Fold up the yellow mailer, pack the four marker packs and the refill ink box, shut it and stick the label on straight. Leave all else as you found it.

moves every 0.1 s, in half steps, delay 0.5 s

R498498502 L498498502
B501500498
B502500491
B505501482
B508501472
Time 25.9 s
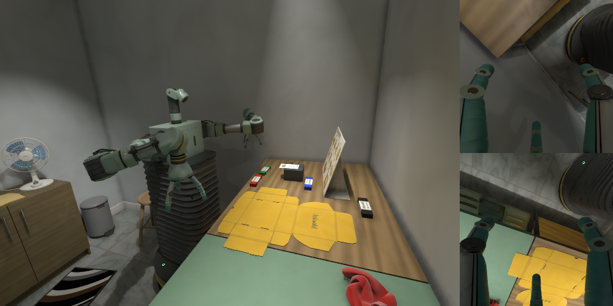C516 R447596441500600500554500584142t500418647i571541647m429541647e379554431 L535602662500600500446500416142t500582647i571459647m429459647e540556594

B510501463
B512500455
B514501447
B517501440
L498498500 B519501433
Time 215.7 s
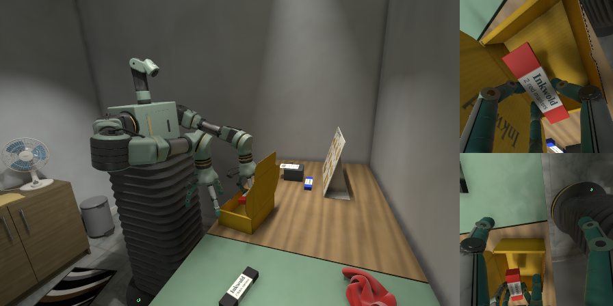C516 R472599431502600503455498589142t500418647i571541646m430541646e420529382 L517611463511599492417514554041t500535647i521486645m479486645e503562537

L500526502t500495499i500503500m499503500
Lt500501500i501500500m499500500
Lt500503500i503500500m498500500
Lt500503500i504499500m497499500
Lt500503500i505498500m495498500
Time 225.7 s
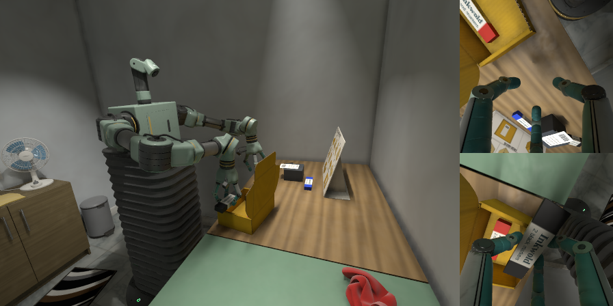C516 R490607450491599505417490555039t500466647i518516644m481516644e444538401 L529601517512599492417514554061t500539646i533481647m467481646e505556589

hold
hold
hold
R489534508
R482570514
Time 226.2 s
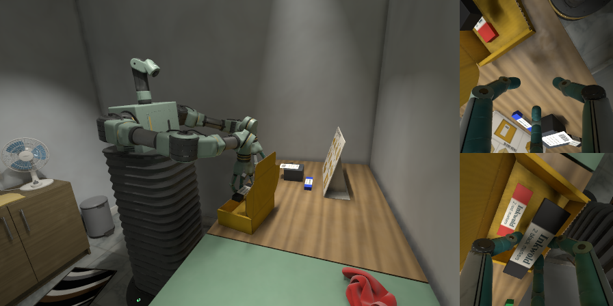C516 R507607469490599506417489554039t500466647i518516644m482516644e458539421 L529601518511599492417514554061t500539646i533481647m467481646e505556589

R473602520
R471608520500502498500
R477592515
R484570510
R491550504
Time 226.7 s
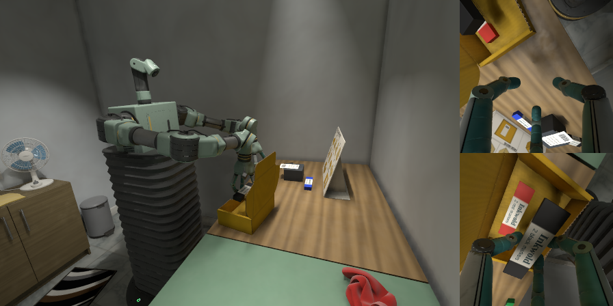C516 R507609469491599506417489554039t500466647i518516644m482516644e458542422 L529601517512599492417514554061t500539646i533481647m467481646e505556589

R494538501t500512497i496494498m505494498e499524515
R496526501t500504499i499498499m502498499
Rt500499500i501500500m499500500
Rt500498500i502501500m498501500
Rt500497500i503501500m497501500
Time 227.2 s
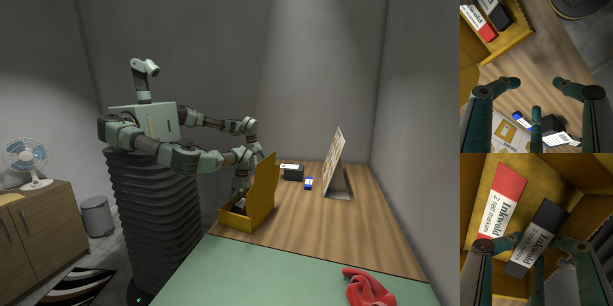C516 R503628473491599506417489555039t500466647i518516644m482516644e456554424 L529601517512599492417514554061t500539646i533481647m467481646e505556589

Rt500497499i504502500m496502500
Rt500495500i509503502m490503502
Rt500497500i510502502m490502502
Rt500501500i509501502m491501502
Rt500502500
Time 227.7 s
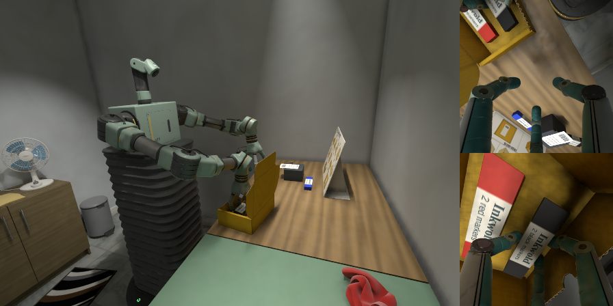C516 R503632473491599506417490555042t500464647i520517644m481517644e455556425 L529601517512599492417514554061t500539646i533481647m467481646e505556589

Rm497500501
Ri502500500
hold
Rm499500500
hold
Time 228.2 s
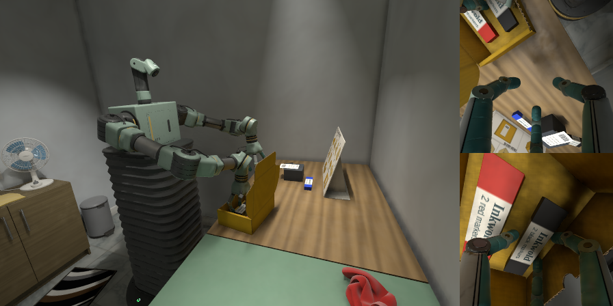C516 R503632473491599506417490555059t500460647i531519646m469519646e455556425 L529601517511599492417514554061t500539646i533481647m467481646e505556589

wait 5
R495482497 L510500541500498502500t500508500i508495500m493495500
R495468497 L527504580502498502500t500514500i513493500m488493500
R498454498 L539506619503496504500
R500446500 L543506630m493496500
R507422493 L544508634503496504500e462492581
R512394481 L546506633503498504500i501499500e460496574
R502382461 L546508633503498504500
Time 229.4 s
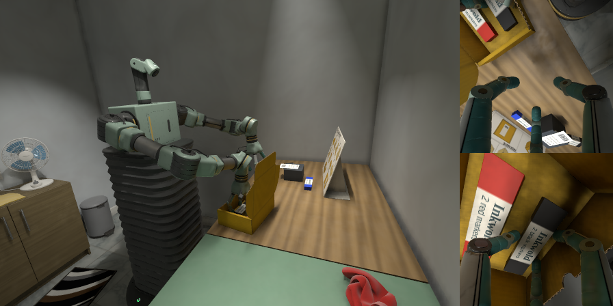C516 R502631472492599506417490555061t500461647i533519646m467520647e455555425 L531602522511599493417513554075t500546647i539477647m461477647e503555592

R482386440 L546506633503498504500
R450414418 L544506634503496504500
R425444403 L544506634503496504500
R409468394 L544506634503496504500
R402478392 L544508636505496503500
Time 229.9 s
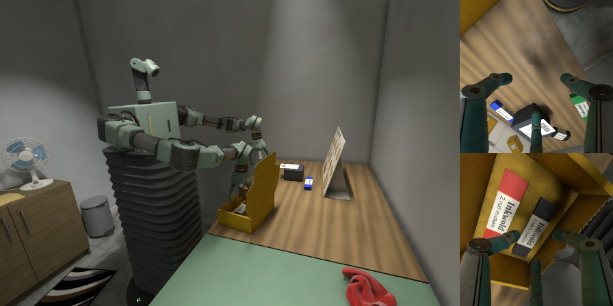C516 R504618471492600506417490555061t500461647i533519646m467519647e457548422 L539603545509599494415510552089t500553646i546474647m455474647e497554606

R400482390 L546508633
R400484390 L544512632505498503500
R400484390 L537536611503498504500
R405486395 L526558585503496504500
R429488423 L514556550
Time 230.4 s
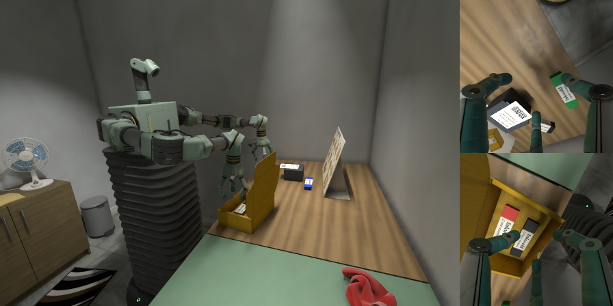C516 R494604455492600506417490555061t500461647i533519646m467519647e448536406 L548605571506600496414507551089t500553646i546474647m455474647e490551618

L505534525
R482496483
hold
R496498499
hold
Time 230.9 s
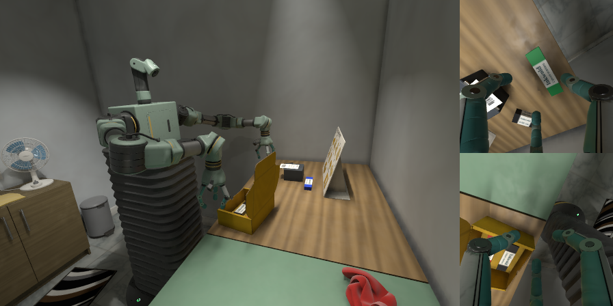C516 R475601434492600506417490555061t500461647i533519646m467519647e428534387 L555612594503600497413504549089t500553646i546474647m454474647e488550621

hold
hold
L495496497
L495496497
hold
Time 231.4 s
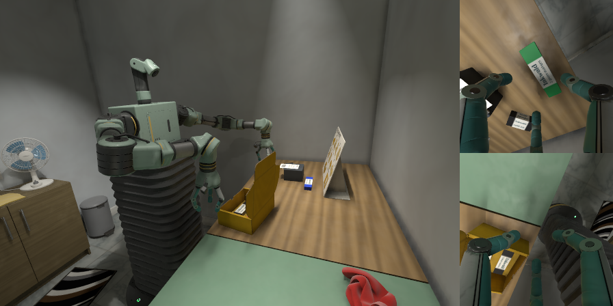C516 R472601430491599506417490555061t500461647i533519646m467519647e422533383 L556615596503600498413503548089t500553646i546474647m454474647e488552620

hold
hold
L496520501
L495544503
L493566506500498500500
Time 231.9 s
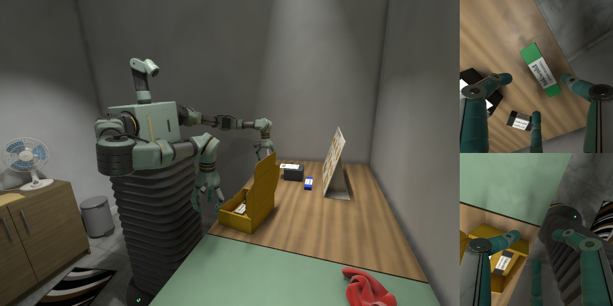C516 R472601430491599506417490555061t500461647i533519646m467519647e422533383 L556615596503600498413503548089t500553646i546474647m454474647e488552620

L491572508
L491564508
L493552504
L496542501
L498536498
L498524500
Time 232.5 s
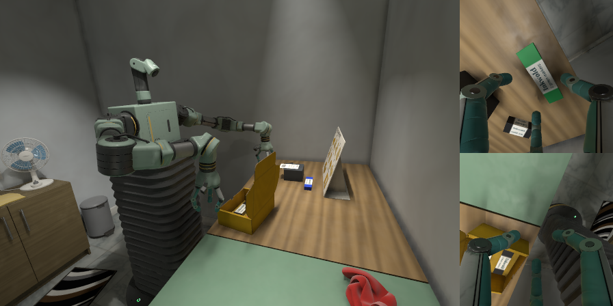C516 R472601430491599506417490555061t500461647i533519646m467519647e422533383 L556622596503600498412503548089t500553646i546474647m454474647e487554620

hold
hold
Lt500496500i496502500m504502500
Lt500488500i490506500m510506500
Lt500488500i490506500m510506500
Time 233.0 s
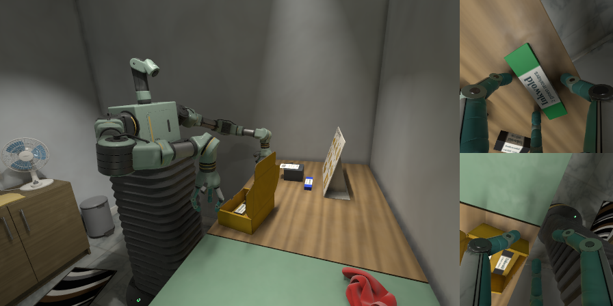C516 R472601430491599506417490555061t500461647i533519646m467519647e422533383 L555632597503600498412503548089t500553646i546474647m454474647e487559618

Lt500488500i490506500m510506500
Lt500488500i489506500m510506500
Lt500488500i489506500m510506500
Lt500499500i498501500m502501500
Lt500495498i494504498m506504498
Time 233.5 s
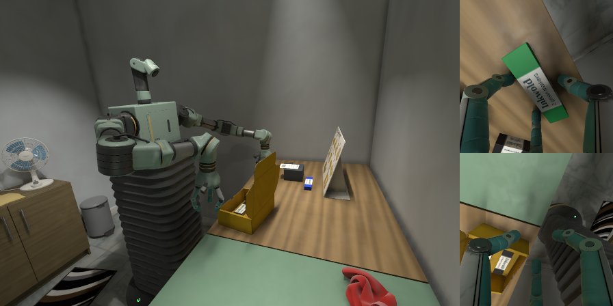C516 R472601430491599506417490555061t500461647i533519646m467519647e422533383 L555634597503600498412503548071t500543647i538478647m462478647e487560617

Lt500490496i489508495m512508495
Lt500486495i486510494m514510494
Li490509496m510509496
Lt500483495i493510497m507510497
L496492499i497511498m503510498
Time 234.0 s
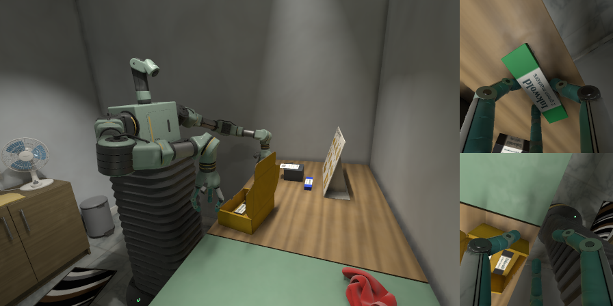C516 R472601430491599506417490555061t500461647i533519646m467519647e422533383 L555634597503600498412503548053t500535647i529482647m470482647e487560617

L496476499t500484495m503511498
L498454498i498512498m502512498
L498414498
L497382495
L489368476i499512497m502512497
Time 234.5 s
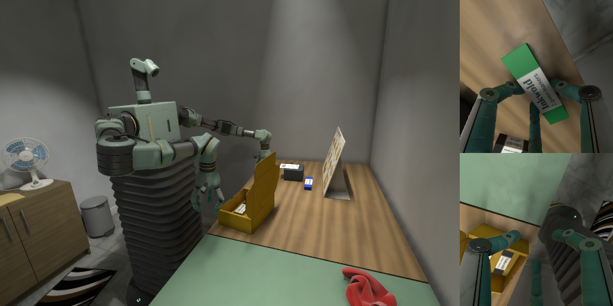C516 R472601430491599506417490555061t500461647i533519646m467519647e422533383 L555634597503600498412503548040t500533646i520484644m480484644e487560617

L477374450500502498500
L464408414i500512498m500512498
L454442385500502498500
L448472366498502498500
L446486356497502496500
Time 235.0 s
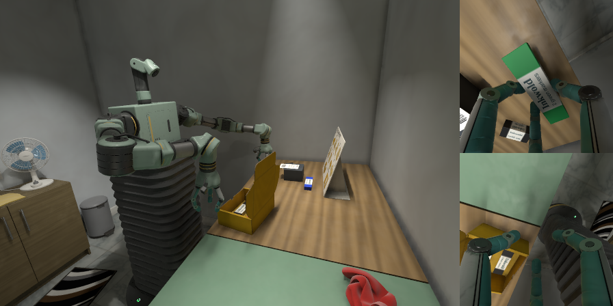C516 R472601430491599506417490555061t500461647i533519646m467519647e422533383 L555618596503600498412504548041t500534647i521485645m479485645e486553621

L443492354497504496500
L443494354e533530444
L441494355498504498500e537534433
L443494354498504498500
L443494354497504496500
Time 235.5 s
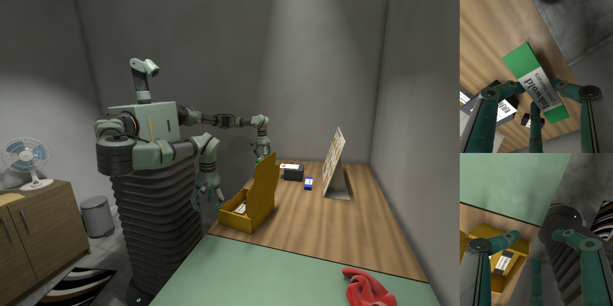C516 R472601430491599506417490555061t500461647i533519646m467519647e422533383 L548607578505600498413505549041t500535647i521486645m479486645e488549621

L445494354
L443494354497502496500
L443494354497502496500
L443494354497504496500e538522386
L445496354
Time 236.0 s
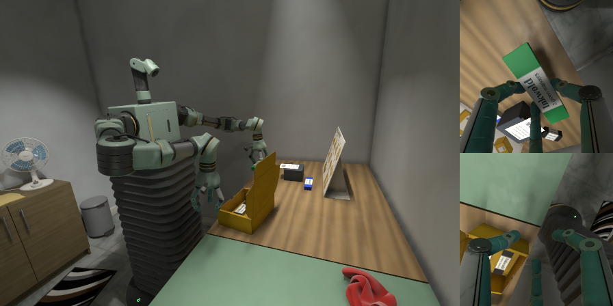C516 R472601430491599506417490555061t500461647i533519646m467519647e422533383 L537606547507600496414508551041t500535647i521486645m479486645e496555608

L447496354497504496500
L453496352
L459498351497504496500e518512358
L465498350497504496500e509514355
L467500350e498514351
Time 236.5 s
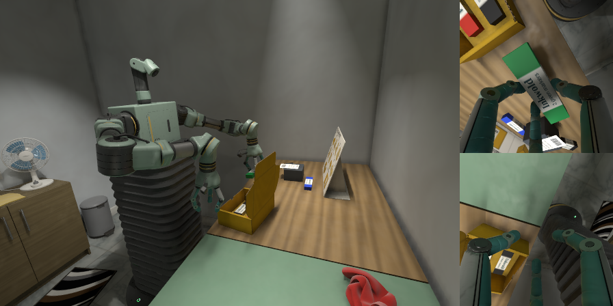C516 R472601430491599506417490555061t500461647i533519646m467519647e422533383 L528606521509599495415510552041t500535647i521486645m479486645e502557593

L469500349497502496500e490510351
L471500349e481504349
L472500357e474500356
L479500396e476500393
L486498442t500482494i501512498m499511498
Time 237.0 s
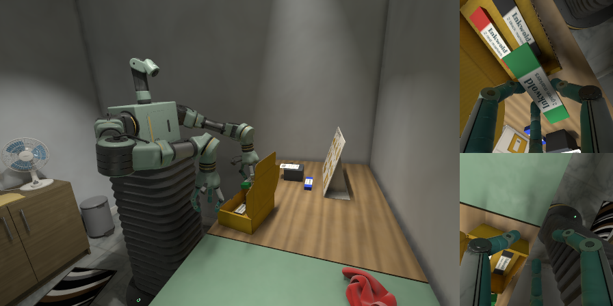C516 R472601430491599506417490555061t500461647i533519646m467519647e422533383 L521606492510599493417512554041t500535647i521486645m479486645e507560567

hold
hold
Lt500483495i491507495m509507495
hold
hold
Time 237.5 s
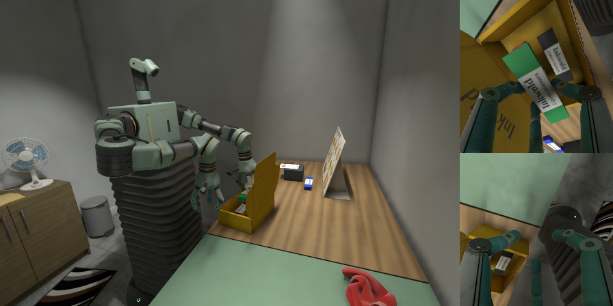C516 R472601429491599506417490555061t500461647i533519646m467519647e422533383 L516607464512599493417513554041t500535647i521486645m479486645e504560538

hold
L501498504i494510496m505508497
L501498506
hold
hold
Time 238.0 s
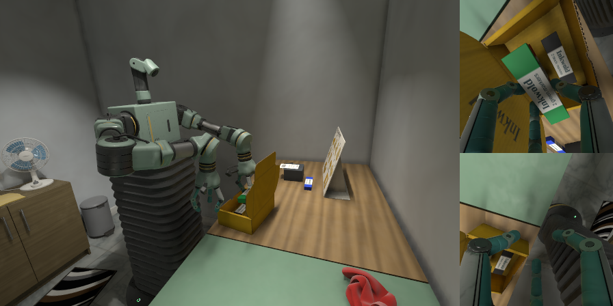C516 R472601430491599506417490555061t500461647i533519646m467519647e422533383 L516607463512599492417514554038t500534647i519484644m482485643e504560537

hold
hold
L507524496i495511497m504509498
L514550491
L521572483
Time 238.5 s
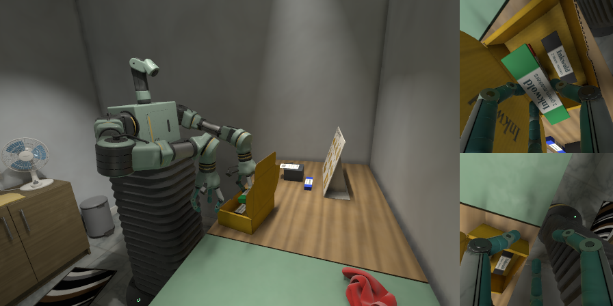C516 R472601430491599506417490555061t500461647i533519646m467519647e422533383 L516607464512599492417514554038t500534647i519484644m482485643e504560537

L523576483500498500500
L518568486
L511554494
L504544499
L502536502t500488497i495507498m504506498
L500526502t500496499i499503499m501502499
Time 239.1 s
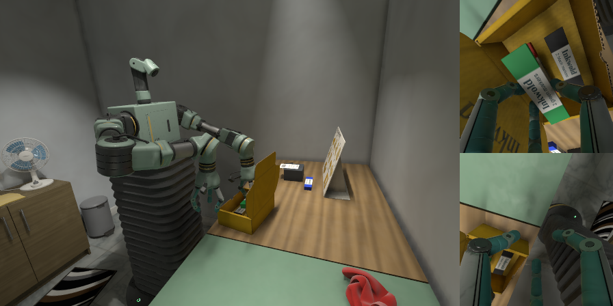C516 R472601430492599506417490555061t500461647i533519646m467519647e422533383 L518615462511599493417514554039t500534647i519484644m482485644e502564536

Lt500501500i501500500m499500500
Lt500502500i502499500m498499500
Lt500503500i503499500m497499500
Lt500503499i504498500m496498500
Lt500505499i510497501m489496501
